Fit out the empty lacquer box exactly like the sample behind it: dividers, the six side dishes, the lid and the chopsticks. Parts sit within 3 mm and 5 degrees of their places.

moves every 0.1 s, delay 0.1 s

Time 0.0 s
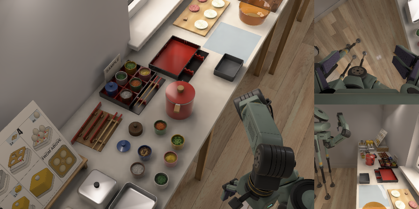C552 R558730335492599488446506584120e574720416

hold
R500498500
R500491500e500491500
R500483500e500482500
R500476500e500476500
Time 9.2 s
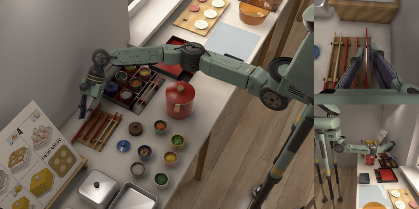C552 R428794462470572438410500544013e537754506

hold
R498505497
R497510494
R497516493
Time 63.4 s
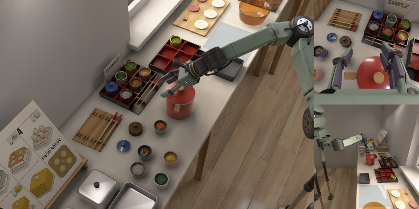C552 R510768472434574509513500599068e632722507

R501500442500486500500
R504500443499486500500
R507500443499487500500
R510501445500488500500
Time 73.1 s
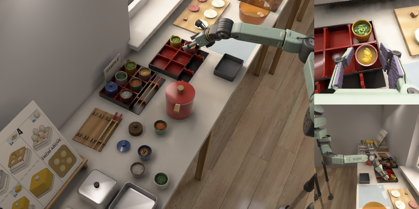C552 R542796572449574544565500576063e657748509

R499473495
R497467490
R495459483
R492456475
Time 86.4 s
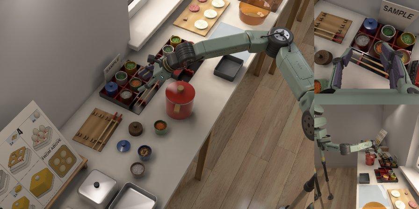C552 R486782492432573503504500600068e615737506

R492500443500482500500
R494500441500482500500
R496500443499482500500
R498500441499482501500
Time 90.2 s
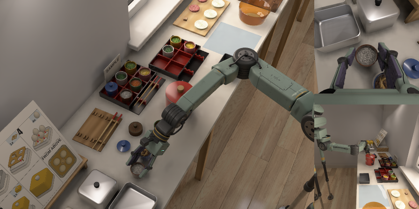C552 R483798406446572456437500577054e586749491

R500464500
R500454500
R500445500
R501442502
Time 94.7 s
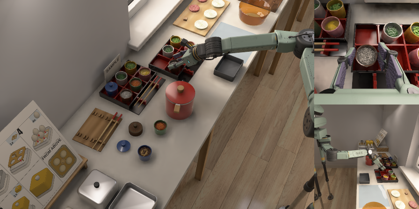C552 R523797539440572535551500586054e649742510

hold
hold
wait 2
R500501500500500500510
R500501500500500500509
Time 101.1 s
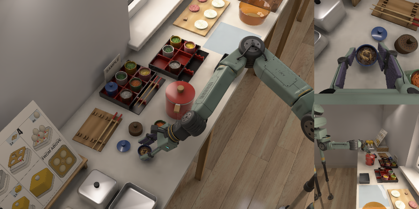C552 R490796426431572501501500600053e589734493

R501461513
R499459523
R496464532
R491477544500502500500e522489510
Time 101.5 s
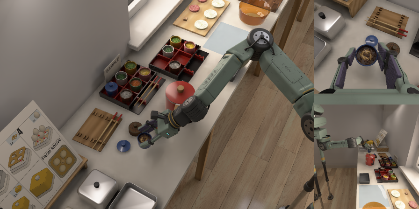C552 R489781434431572501501500600053e596726496

R488490552500505500500e519495509
R490498557500507500500e518502510
R494500558500508500500e519502510
R500500558500509501500
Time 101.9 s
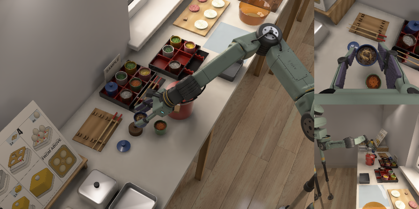C552 R486778456432573506509500600053e604725500

R504500560500510501500
R510500559500510500500
R513499557500509500500
R515499556501509500500
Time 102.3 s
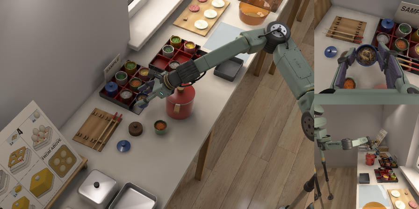C552 R489778480433572515523501597053e614727504

R515500556501509500500e522499506
R515500557500509500500e521499505
R514499556500509500500e520501505
R515499558500509500500e518501504
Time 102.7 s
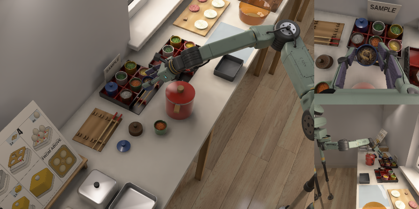C552 R495778503435572524535500594053e623727506

R515500557501509500500
R516500558501509500500
R515500555500509500500
R516501557500508500500
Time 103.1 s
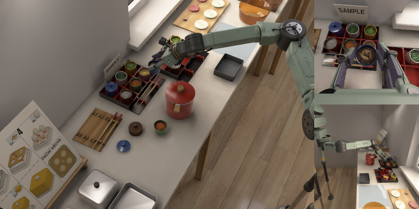C552 R501778527439572532546500589053e629728508

R514505555500506500500
R512516548
R509525537
R505526521
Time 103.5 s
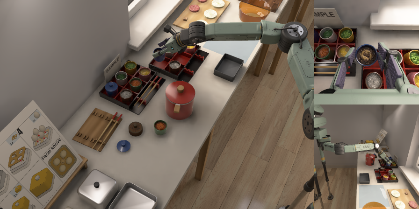C552 R506784546441573535551500586053e631734509

R502520510
R500510502
hold
hold
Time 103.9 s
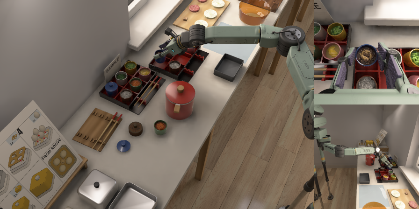C552 R506789549440572535551500586053e631737509

hold
hold
hold
R500500499
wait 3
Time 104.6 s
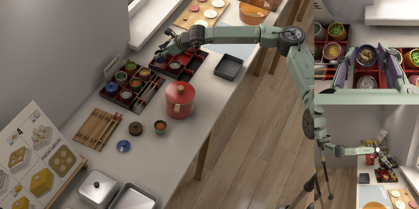C552 R506789549440572535551500586053e631737509

R500505500
R500511500500501500500
R500516500
R500516500
R501513500
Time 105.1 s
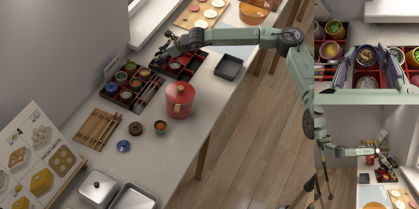C552 R506794549441572535551500586053e630740510

R501509500
R500504500
hold
hold
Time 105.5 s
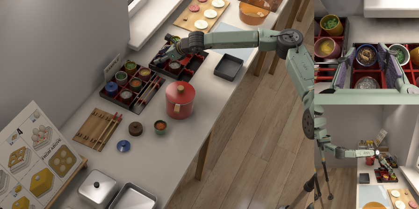C552 R506797549441572536551500586053e630741510

hold
R500500500500500500510
hold
hold
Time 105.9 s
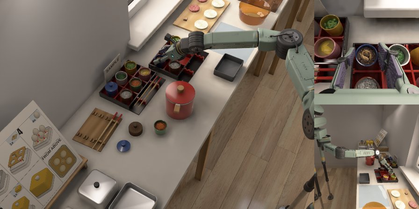C552 R506797549441572536551500586061e630741510

hold
R500496500
R500487500
R499479497500500500505
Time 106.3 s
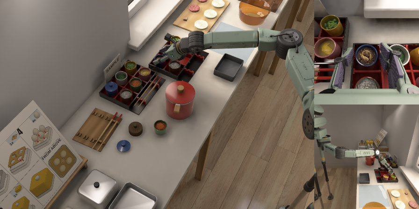C552 R506795549441572536551500586063e630740510

R497477492
R488481483500501500500
R476488472500503500500
R467496462500506500500
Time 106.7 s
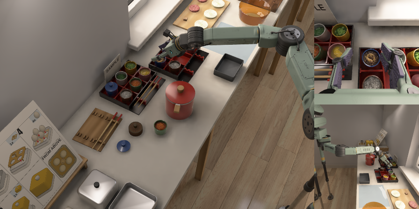C552 R501788542441572536553500585068e627736509

R464500459500511500500
R463500456500515500500e449490484
R465500454500517500500
R470499453501519500500
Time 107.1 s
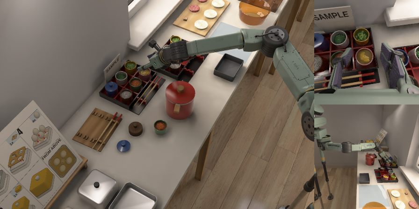C552 R487788525449572547568500574068e607732503

R474500449500520500500
R480500449500520500500
R487500448500520500500
R494500447500520500500
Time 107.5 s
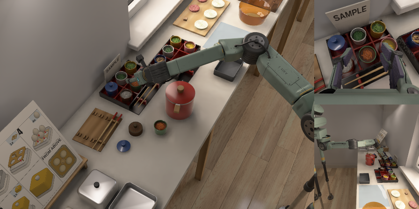C552 R478787504464572559586500552068e587732491

R500500446500520499500
R507501446500520499500
R514501446500521500500
R520501448499520500500
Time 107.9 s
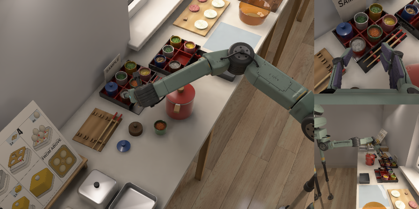C552 R481787482482572567597500526068e574732478

R526500447499520500500e481494474
R530500450500518499500e485481473
R533500453500516499500e489473474
R535500454499514499500e493475478
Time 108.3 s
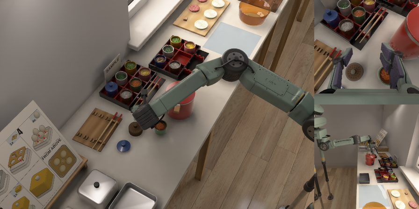C552 R492787461499572569600501501068e567727467

R534500458499510499500e496483485
R527502466499506499500e497486487
R517505477e498490490
R508506488e498496494
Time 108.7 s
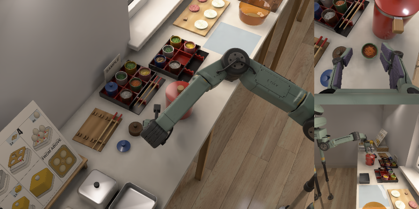C552 R503788447506572569600501491068e566720462

R503504496e499500498
R501502499
hold
hold
hold
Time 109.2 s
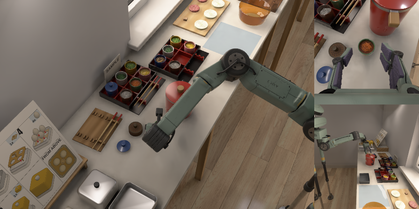C552 R504789445506573568600500491068e566720461

hold
R500501501
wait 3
R500506506
R501512512500501500500
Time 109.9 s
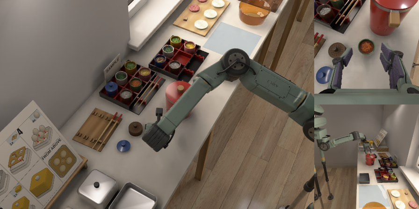C552 R504789446506573568600500491068e566720462

R502517517
R502517517
R501516515
R501513512
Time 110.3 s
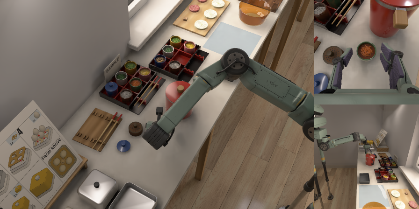C552 R505796452507573568599500490068e567723465

R501508507
hold
hold
R500500500500500500478
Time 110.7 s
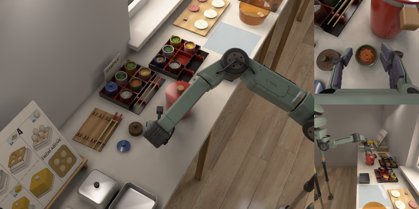C552 R505799455507573568599500490068e567724466

hold
hold
hold
hold
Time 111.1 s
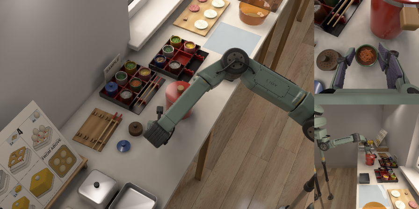C552 R505799455507573568599500490054e567724466

hold
hold
R500499499500500500492
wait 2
R500500500
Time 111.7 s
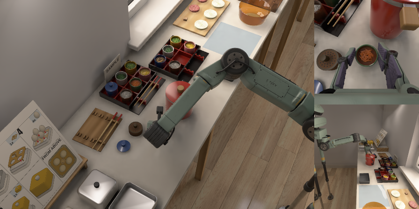C552 R505799455507573568599500490054e567724466

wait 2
R498493496
R497486491
R494480480
R493478474
R494471480
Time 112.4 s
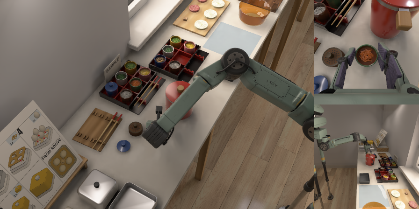C552 R503793449507573568599500490054e565722462

R497463495
R497458514
R494460528500499500500
R487474541500496500500
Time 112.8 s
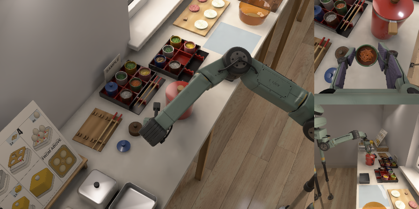C552 R502778449507573568599500490054e568714462

R480487550500493500500
R481497556500490500500
R486499559501487501500
R496500559501484501500e530500538
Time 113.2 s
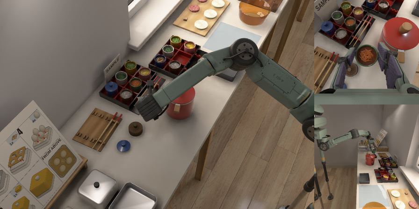C552 R495773470500573568600499500054e575712470

R505500558500484500500e536506544
R514501556500485500500e543512548
R521501554500485500500e548516547
R526500551500486500500e553515543
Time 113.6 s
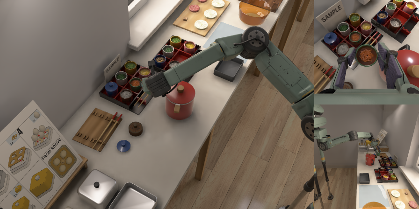C552 R497773493485573567598500522054e591716489

R529500552500487500500e558509537
R530499550500487500500
R530500549500487500500
R530500550500487500500
